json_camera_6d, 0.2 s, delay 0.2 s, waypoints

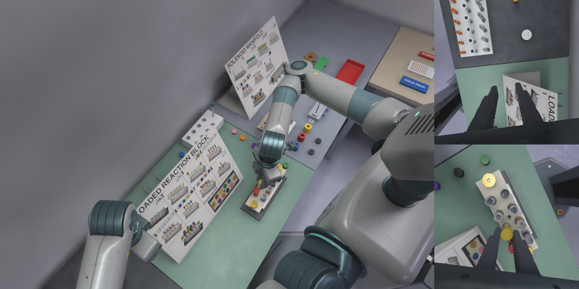R 165 139 1053, 1 53 85, 32 80 -51, 24. L -186 276 743, 2 53 85, -84 -46 30, 36. Base. Camera 1095, -1 -53 -85
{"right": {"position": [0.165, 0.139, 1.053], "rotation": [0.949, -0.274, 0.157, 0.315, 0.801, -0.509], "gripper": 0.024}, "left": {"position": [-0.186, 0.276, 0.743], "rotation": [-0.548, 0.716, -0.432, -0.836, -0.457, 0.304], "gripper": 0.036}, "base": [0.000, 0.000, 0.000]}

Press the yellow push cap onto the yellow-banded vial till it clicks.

{"right": {"position": [0.165, 0.137, 1.050], "rotation": [0.949, -0.274, 0.156, 0.315, 0.801, -0.509], "gripper": 0.014}, "left": {"position": [-0.185, 0.276, 0.742], "rotation": [-0.552, 0.713, -0.432, -0.833, -0.462, 0.304], "gripper": 0.036}, "base": [0.001, 0.000, 0.000]}
